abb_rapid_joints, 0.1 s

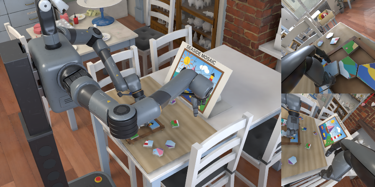R joints 14 92 -14 109 113 -57 -35, 522 -364 1016, 0 0 -100, 62 78 0, 27, tips 17 16 123, 26 76 125, 6 43 75, -13 40 67. L joints 60 40 -98 109 45 -27 19, 410 -67 777, 0 0 -100, -16 99 0, 26, tips 16 -17 124, 26 -75 125, 6 -44 66, -13 -42 59. Torso joints 680. Base. Camera -150 -1223 1903, 35 73 -59, 88 -47 -6
T_ROB_R: MoveAbsJ [14.3,92.4,-14.1,109.4,112.8,-56.9,-34.9], vmax, fine, tool0;
T_ROB_R: g_MoveTo 27.0;
T_ROB_R: Set_thumb [17.0,16.2,123.4];
T_ROB_R: Set_index [26.2,75.8,125.0];
T_ROB_R: Set_middle [5.6,43.5,74.8];
T_ROB_R: Set_ring [-13.1,40.5,66.5];
T_ROB_L: MoveAbsJ [60.3,40.3,-98.4,108.6,45.2,-27.4,18.5], vmax, fine, tool0;
T_ROB_L: g_MoveTo 26.2;
T_ROB_L: Set_thumb [16.5,-16.6,123.8];
T_ROB_L: Set_index [26.0,-74.5,125.2];
T_ROB_L: Set_middle [5.6,-44.0,66.1];
T_ROB_L: Set_ring [-13.4,-42.2,59.0];
Set_torso [680.3];
Set_base [0.0,0.0,0.0];

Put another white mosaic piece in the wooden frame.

T_ROB_R: g_MoveTo 26.8;
T_ROB_R: Set_thumb [16.6,16.1,123.4];
T_ROB_R: Set_index [26.1,75.9,125.0];
T_ROB_R: Set_middle [5.6,43.6,74.2];
T_ROB_R: Set_ring [-13.2,40.2,66.3];
T_ROB_L: MoveAbsJ [59.5,39.6,-98.6,107.3,44.8,-26.8,18.1], vmax, fine, tool0;
T_ROB_L: g_MoveTo 11.3;
T_ROB_L: Set_thumb [17.6,-22.8,123.3];
T_ROB_L: Set_index [26.1,-68.1,124.3];
T_ROB_L: Set_middle [5.6,-44.0,66.0];
T_ROB_L: Set_ring [-13.4,-42.3,59.1];
